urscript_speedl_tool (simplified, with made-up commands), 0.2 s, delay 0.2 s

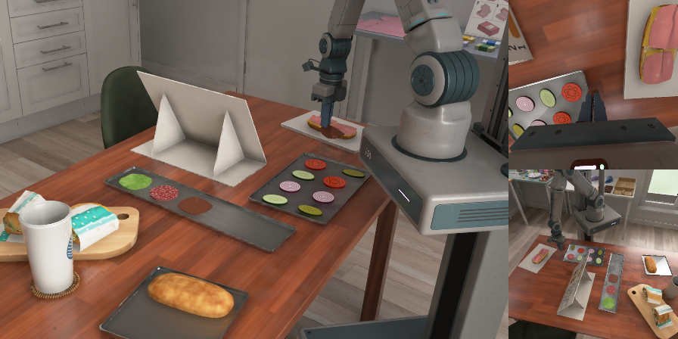R 238 606 1522, -1 100 0, 65 1 76, 3. Base. Camera 717, 2 45 89, 100 -5 0

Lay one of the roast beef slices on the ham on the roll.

speedl(in_tool([0.089, 0.223, 0.010, 0.00, 0.02, 0.07]), a=5)
rq_move(246)
set_base([0.000, 0.000, 0.00])
